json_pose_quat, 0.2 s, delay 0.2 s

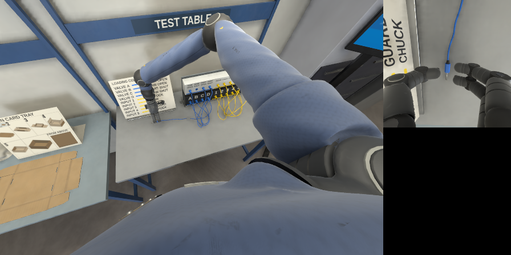R 774 60 55, 0 2 -100, -100 -2 0, 27, tips 0 -25 158, 15 23 160, -15 24 160. Base. Head -17 57. Camera 125 -24 851, 51 -16 -84, -29 -96 0
{"arm": {"position": [0.774, 0.060, 0.055], "rotation": [0.006, -0.714, 0.700, 0.008], "gripper": 0.027, "thumb": [0.000, -0.025, 0.158], "index": [0.015, 0.023, 0.160], "middle": [-0.015, 0.024, 0.160]}, "base": [0.000, 0.000, 0.000], "head": [-0.299, 1.001]}

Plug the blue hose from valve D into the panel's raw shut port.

{"arm": {"position": [0.774, 0.059, 0.017], "rotation": [0.002, -0.713, 0.701, 0.000], "thumb": [0.000, -0.026, 0.158]}, "head": [-0.297, 1.000]}
